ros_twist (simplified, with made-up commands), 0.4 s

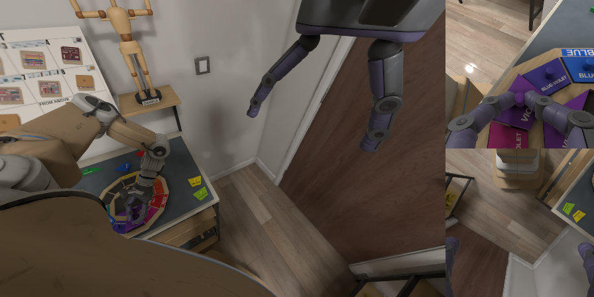R 283 24 530, 0 0 -100, 0 100 0, 126, tips 0 -74 146, 0 74 147. L 94 437 57, -73 -1 -69, -1 100 0, 7, tips 0 12 145, 0 -11 146. Base. Camera 87 42 650, 61 33 -72, 48 -88 0

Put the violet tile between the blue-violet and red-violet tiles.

right_twist: {linear: {x: 0.000, y: 0.000, z: 0.000}, angular: {x: 0.00, y: 0.00, z: 0.00}}
right_gripper: {position: 0.126}
right_thumb: {thumb_x: 0.000, thumb_y: 0.000, thumb_z: 0.000}
right_index: {index_x: 0.000, index_y: 0.000, index_z: 0.000}
left_twist: {linear: {x: -0.003, y: 0.000, z: -0.004}, angular: {x: -0.01, y: -0.01, z: -0.02}}
left_gripper: {position: 0.000}
left_thumb: {thumb_x: 0.000, thumb_y: 0.000, thumb_z: 0.000}
left_index: {index_x: 0.000, index_y: 0.000, index_z: 0.000}
cmd_vel: {linear: {x: 0.000, y: 0.000}, angular: {z: 0.000}}
